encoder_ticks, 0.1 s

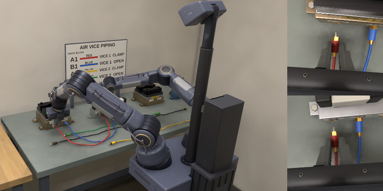R joints -12 76 49 64 -86 72 70, 594 112 52, 35 -1 -93, -1 -100 0, 12. L joints 38 42 29 82 -47 42 7, 592 392 48, 34 0 -94, 0 -100 0, 12. Torso joints 527. Base. Camera -858 959 861, 73 -57 -38, -59 -80 7
1914,2916,2606,2774,1075,2871,2846,12,2479,2525,2378,2976,1512,2526,2132,12,527,0,0,2048

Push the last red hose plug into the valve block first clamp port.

1916,2931,2596,2764,1068,2852,2845,0,2473,2547,2365,2965,1503,2511,2137,0,527,0,0,2048
